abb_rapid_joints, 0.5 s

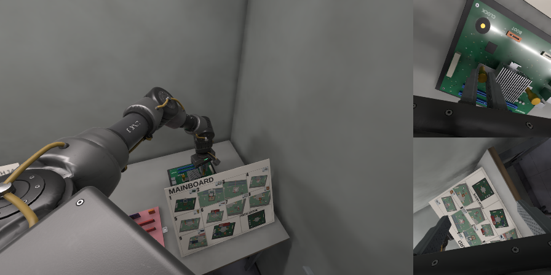R joints -23 34 -34 132 0 -34 -65, 326 -128 980, 67 53 -51, -51 -16 -84, 110. L joints 78 28 -133 61 -42 11 -161, 569 375 869, 0 0 -100, -92 39 0, 14. Torso joints 923. Base. Head 34 43. Camera 117 46 1624, 60 41 -69, 57 -82 0
T_ROB_R: MoveAbsJ [-23.2,34.1,-33.9,131.8,-0.4,-34.3,-64.9], vmax, fine, tool0;
T_ROB_R: g_MoveTo 110.0;
T_ROB_L: MoveAbsJ [78.1,28.5,-132.7,61.2,-41.6,11.5,-160.8], vmax, fine, tool0;
T_ROB_L: g_MoveTo 14.5;
Set_torso [923.2];
Set_base [0.0,0.0,0.0];
Set_head [34.5,43.5];

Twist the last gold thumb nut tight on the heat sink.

T_ROB_R: MoveAbsJ [-23.1,34.1,-33.9,131.8,-0.4,-34.4,-65.0], vmax, fine, tool0;
T_ROB_L: MoveAbsJ [76.2,29.4,-127.8,60.1,-44.8,9.6,-147.5], vmax, fine, tool0;
T_ROB_L: g_MoveTo 21.9;
Set_base [0.1,0.1,0.0];
